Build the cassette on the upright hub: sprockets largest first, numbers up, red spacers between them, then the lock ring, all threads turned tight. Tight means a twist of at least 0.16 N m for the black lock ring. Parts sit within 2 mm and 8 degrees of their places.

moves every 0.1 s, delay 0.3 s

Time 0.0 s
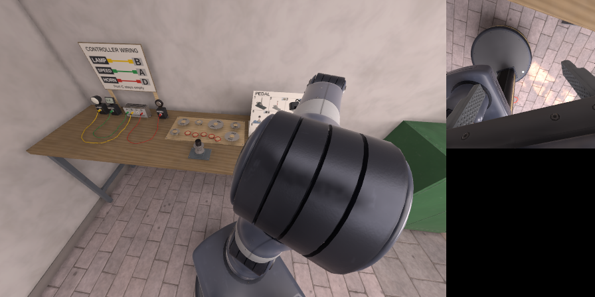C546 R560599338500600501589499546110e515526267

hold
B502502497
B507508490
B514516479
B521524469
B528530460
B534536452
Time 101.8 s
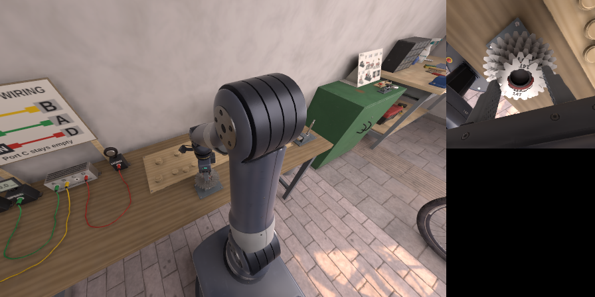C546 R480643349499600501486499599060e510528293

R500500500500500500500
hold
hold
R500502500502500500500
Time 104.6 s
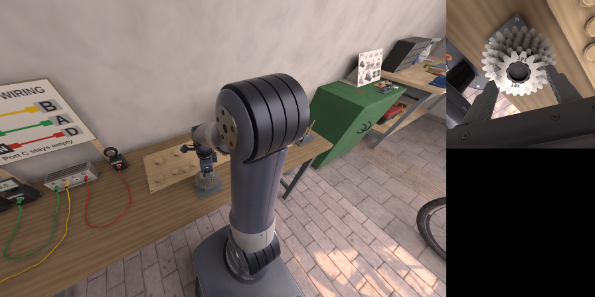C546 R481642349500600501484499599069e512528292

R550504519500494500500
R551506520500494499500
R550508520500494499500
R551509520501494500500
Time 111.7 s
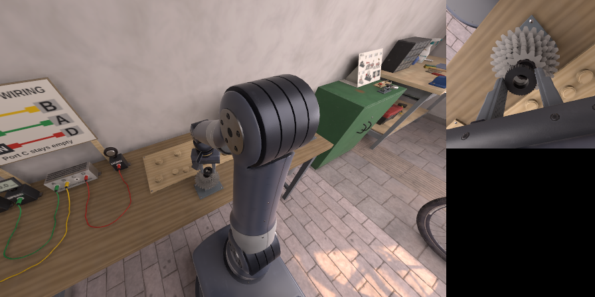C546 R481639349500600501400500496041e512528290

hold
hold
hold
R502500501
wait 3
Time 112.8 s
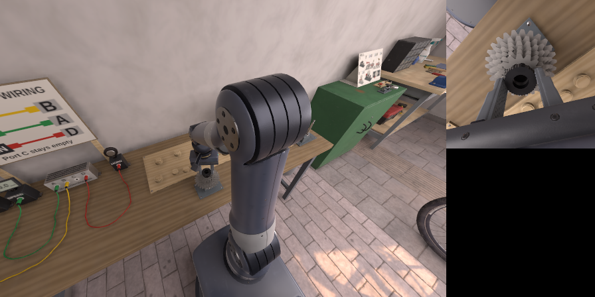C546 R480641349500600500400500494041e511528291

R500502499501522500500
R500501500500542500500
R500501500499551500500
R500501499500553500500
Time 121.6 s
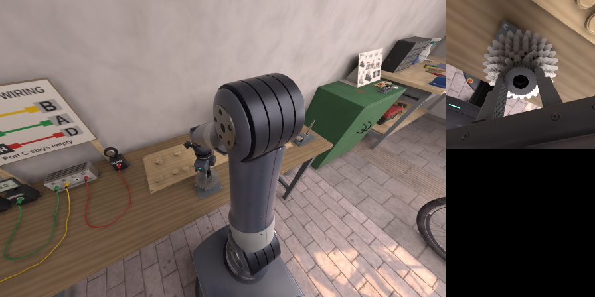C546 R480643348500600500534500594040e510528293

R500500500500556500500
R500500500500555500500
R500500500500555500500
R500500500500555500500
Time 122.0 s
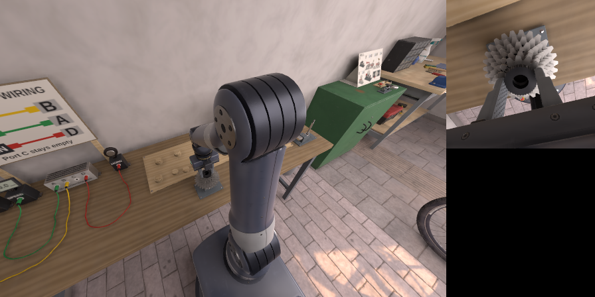C546 R480643348499600501593500538040e510528293

R501500500500556500500
R501500500500555500500
R501500500500555500500
R501500500500556500500
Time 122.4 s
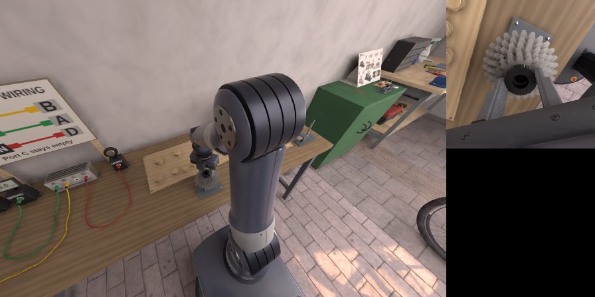C546 R480643348499600501590501457040e510528293

R501500500500555500500
R501500500500556500500
R501500500500555500500
R501500500500555500500
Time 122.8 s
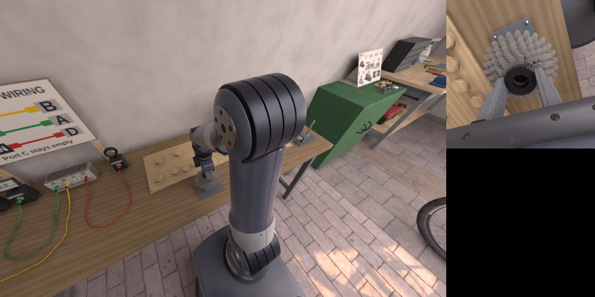C546 R480643348499600501528501404040e510528293

R501500500500555500500
R501500500500541500500
R501500500500519500500
hold
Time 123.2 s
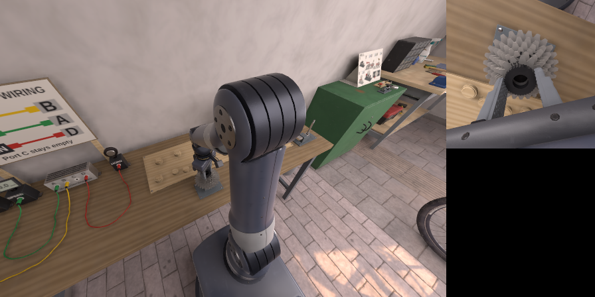C546 R480644349500600501448501415040e510528293

hold
R501500500500499500510
R501500500500499500509
hold
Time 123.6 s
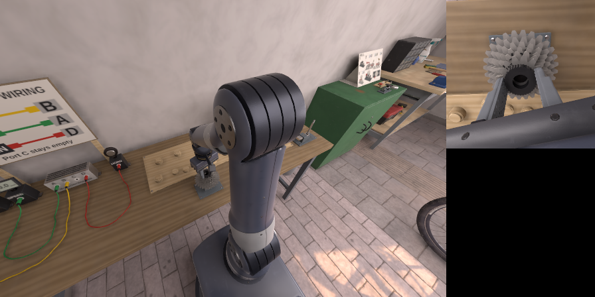C546 R480644349500600501427500432040e510528293

hold
hold
R500500500500487500500
R500500500500467500500
R500499500500453500500
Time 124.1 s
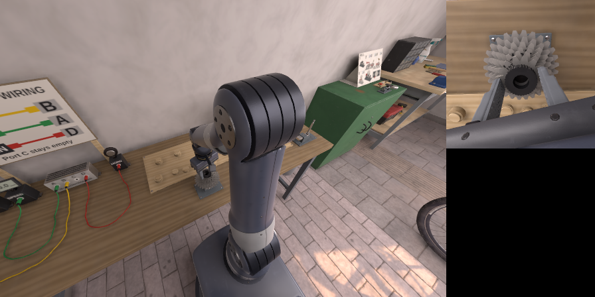C546 R480644349500600501427501431049e510528293

R501499500500450500500
R501499500500449500500
R501500499500449500500
R500500499499448500500
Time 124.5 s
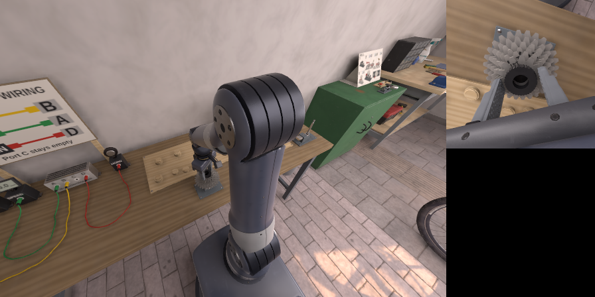C546 R480644349500600501462501408049e510528293

R500500500499448500500
R500499500500449500500
R501499500500449500500
R501500500500449500500
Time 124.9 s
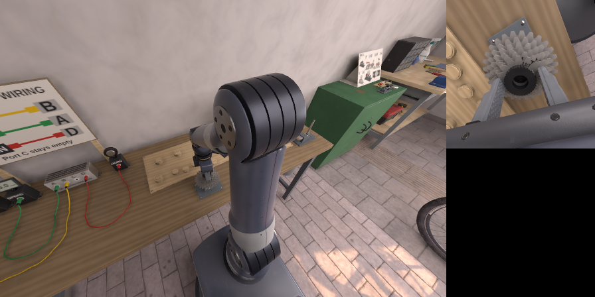C546 R480644348500600501537501407049e510528293

R501500500500449500500
R501499500500449500500
R500499500500449500500
R500500500500448500500
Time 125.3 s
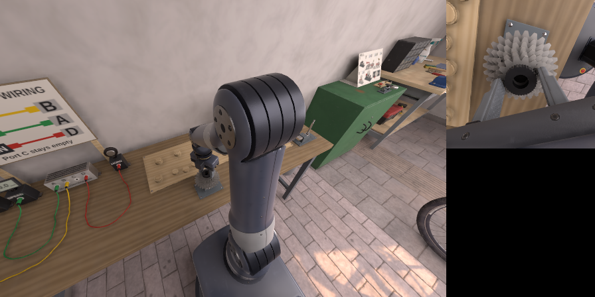C546 R480644349500600501591500459049e510528293

R500500500500449500500
R501500500500449500500
R501499500500449500500
R501499500500449500500
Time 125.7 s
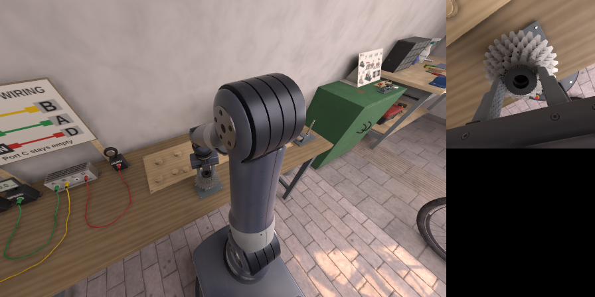C546 R480643349500600501594500535049e510528293

R500500500500449500500
R500500500500449500500
R501500500500449500500
R501499499500449500500
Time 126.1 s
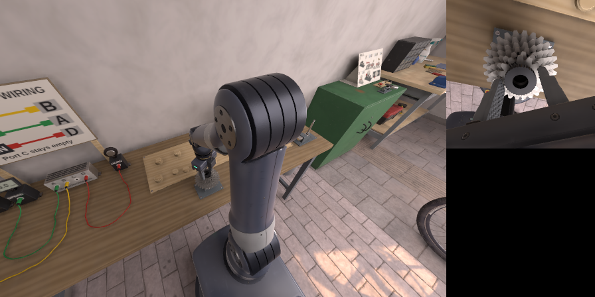C546 R480643349499600501543499590049e510528293

R501499499500448500500
R500500500500449500500
R500500500500449500500
R501500500500462500500
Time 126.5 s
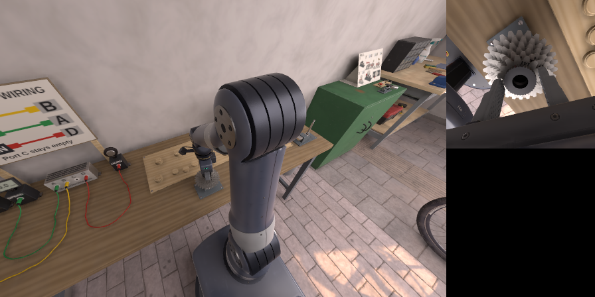C546 R480643348499600501468499595049e510528293

R501499500500483500500
R501499500500496500500
R500500500501500500481
hold
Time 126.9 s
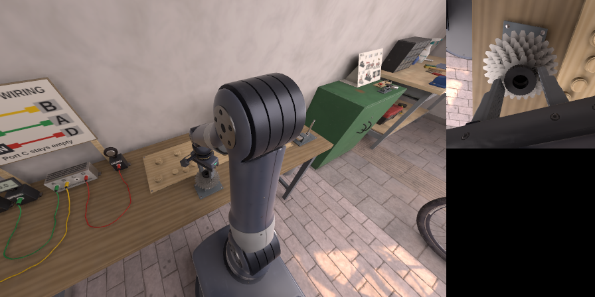C546 R480643348499600500415499553049e510528293

R501500500500500500500
hold
hold
R500499500500515500500
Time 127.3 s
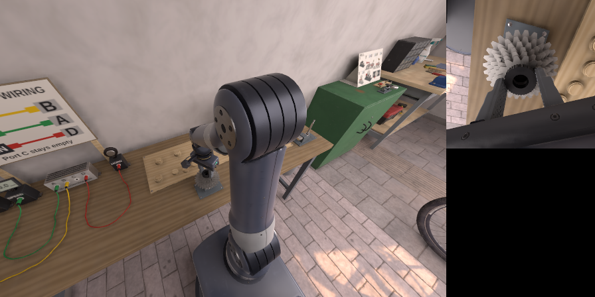C546 R480643349500600501413499549042e510528293

R500499500500537500500
R500500500500551500500
R500500500500555500500
R500500500500555500500
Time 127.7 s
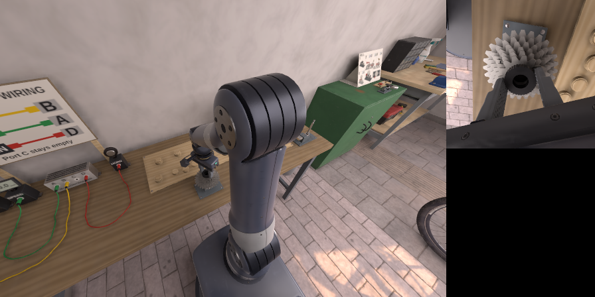C546 R480643348500600501422499563041e510528293

R500500500500556500500
R500500500500555500500
R500500500500556500500
R500500500500556500500
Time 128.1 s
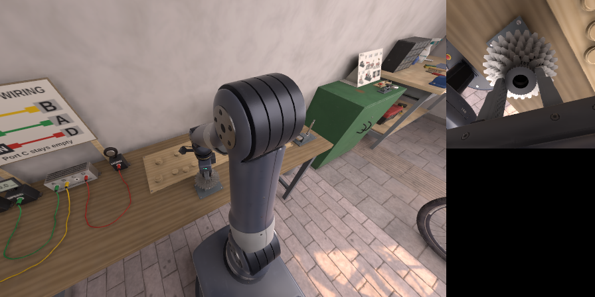C546 R480643349500600501493499600041e510528293

R500500500500556500500
R500500500500555500500
R500500500500555500500
R500500500500556500500
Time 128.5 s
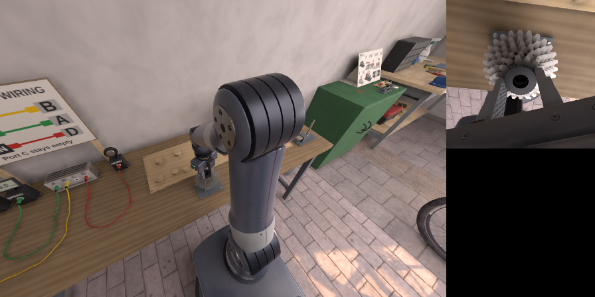C546 R480643348500600501569500572041e510528293

R500500500500556500500
R501500500500556500500
R501500500500555500500
R501500500500556500500
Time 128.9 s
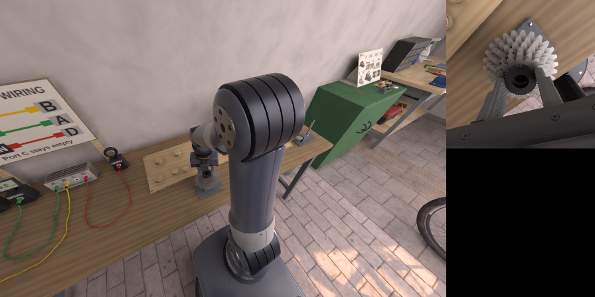C546 R480643348500600500600500497041e510528293

R501500500500556500500
R501500500500556500500
R501500500500555500500
R501500500500555500500
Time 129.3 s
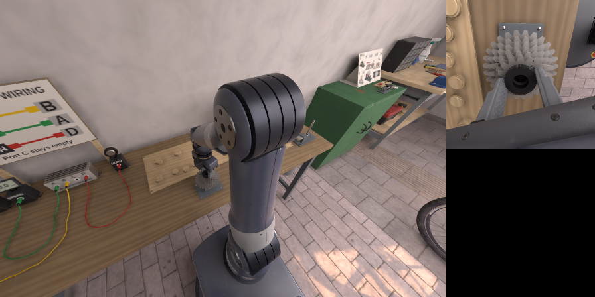C546 R480644348499600500565501424041e510528293

R501500500500555500500
R501500500500555500500
R501500500500555500500
R501500500500541500500
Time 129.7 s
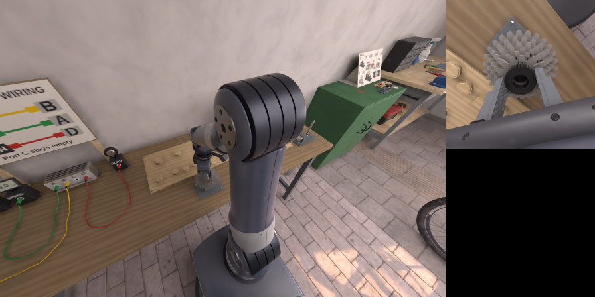C546 R480644349499600501487501401041e510528293

R501500500500518500500
R501500500500504500500
hold
R501500500500500500510
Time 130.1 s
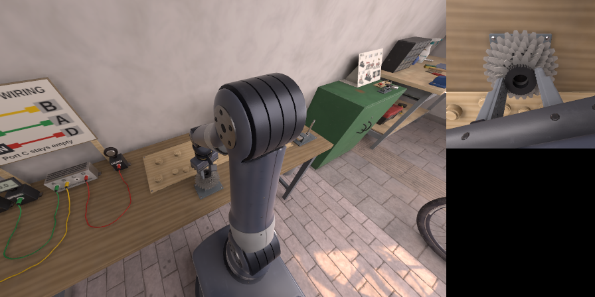C546 R480644349499600501428500430041e511528293

R501500500500500500508
hold
hold
hold
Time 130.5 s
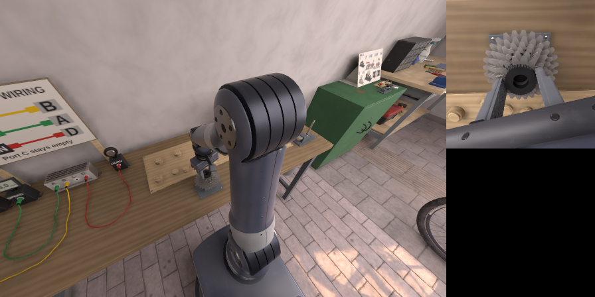C546 R480644349499600501428500431047e510528293

R500499500500486500500
R500499500500463500500
R500500500500449500500
R500500500500446500500
R501500500500445500500
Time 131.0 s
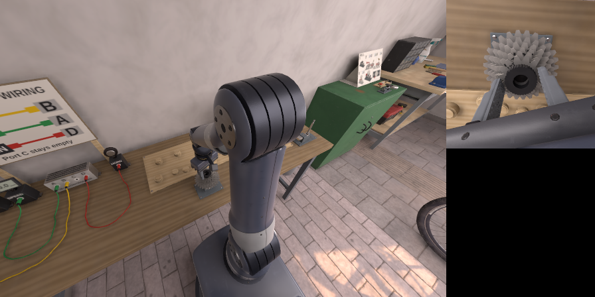C546 R480644349499600501433500425049e510528293

R501500500500445500500
R501500500500444500500
R500499500500445500500
R500499499500444500500
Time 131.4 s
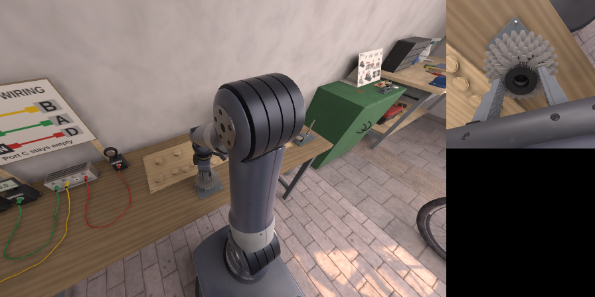C546 R480644349499600501517501401049e510528293

R501499499500445500500
R501500500500445500500
R501500500500444500500
R500500500500444500500
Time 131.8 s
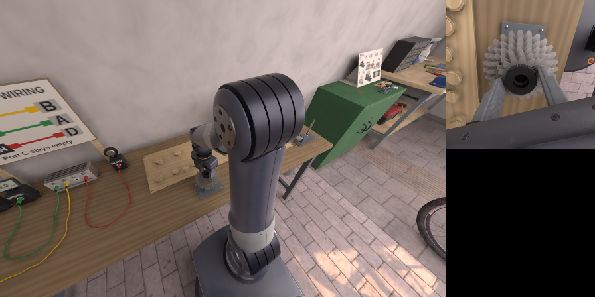C546 R480644348500600501584501446049e510528293

R500500500500445500500
R500500500500445500500
R501499500500444500500
R501499500500445500500
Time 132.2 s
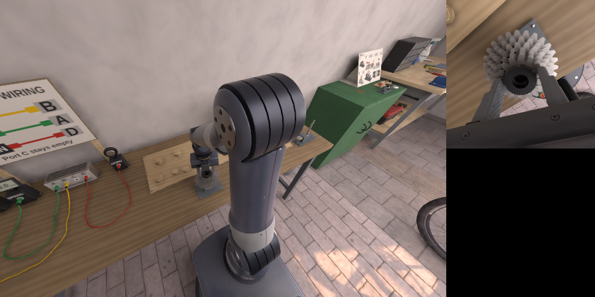C546 R480644348500600501597500526049e510528293

R501500500500445500500
R500500500500445500500
R500500500500444500500
R501500500500445500500
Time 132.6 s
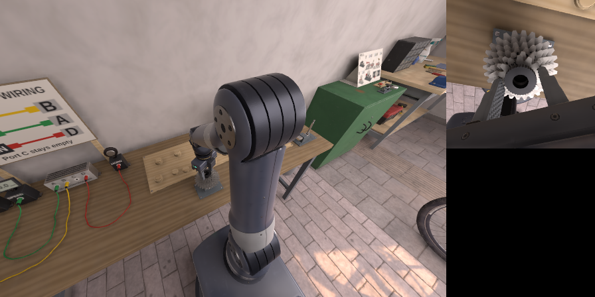C546 R480644349499600501545500589049e510528293

R501500500500445500500
R501499499500444500500
R500499499500445500500
R500500500500459500500
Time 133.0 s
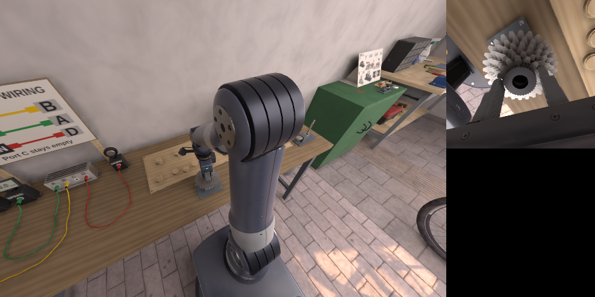C546 R480644349499600501465499594049e510528293

R501500500500481500500
hold
R501499500500500500481
hold
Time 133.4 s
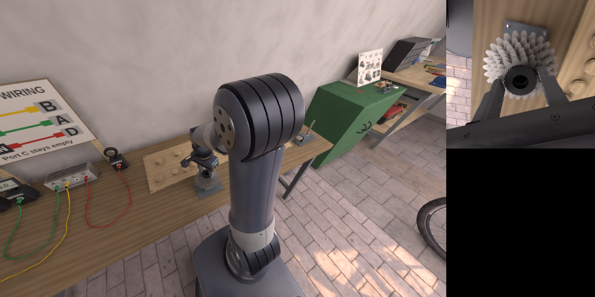C546 R480644348500600500414500551049e510528293

R500500500
hold
hold
R500500500500515500500
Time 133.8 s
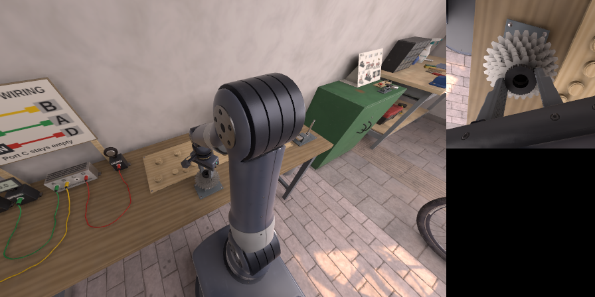C546 R480643349500600500413500550041e510528293

R500500500500537500500
R500500500500551500500
R500500500501555500500
R500500500501556500500
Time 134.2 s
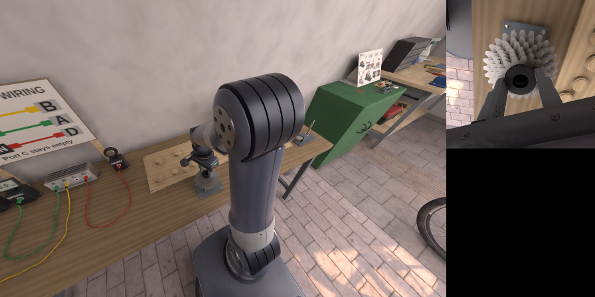C546 R480644349500600500423500563040e510528293

R500500500500555500500
R500500500500556501500
R500500500501555500500
R500500500500555500500
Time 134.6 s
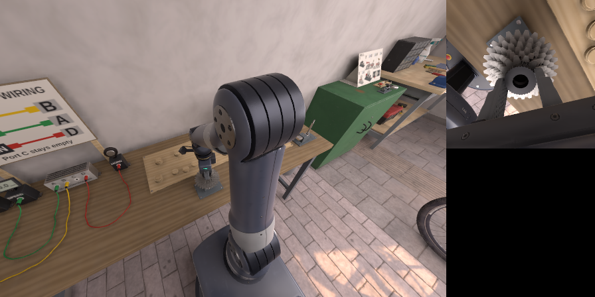C546 R480644348500600501494499600040e510528293

R500500500500555500500
R500500500501555500500
R500500500501555500500
R500500500500556500500
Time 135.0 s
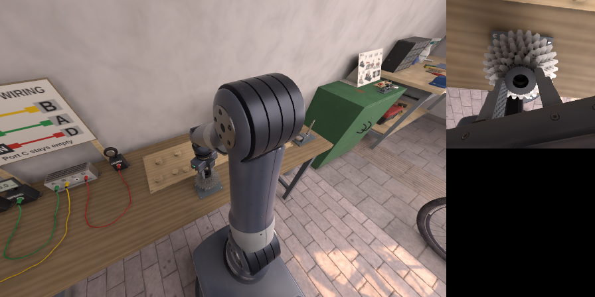C546 R480644348500600500570500571040e510528293

R500500500500556500500
R501500500500555500500
R501500500500555500500
R501500500500556500500
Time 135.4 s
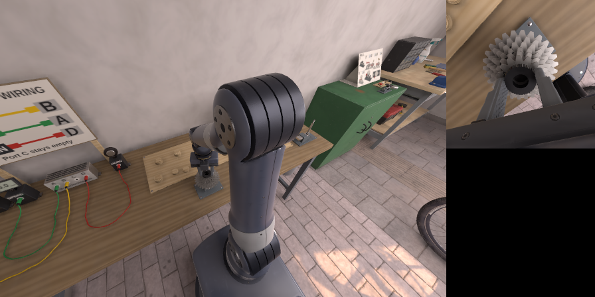C546 R480644348500600500600500496040e510528293

R501500500500555500500
R501501500500556500500
R501501500500555500500
R501501500500556500500
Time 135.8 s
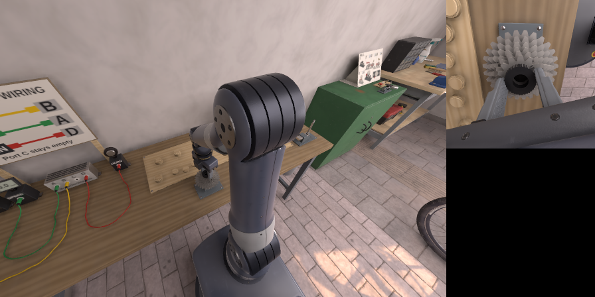C546 R480644348499600500564501424040e510528293

R501501500500555500500
R501501500500556500500
R501501500500555500500
R501501500500541500500
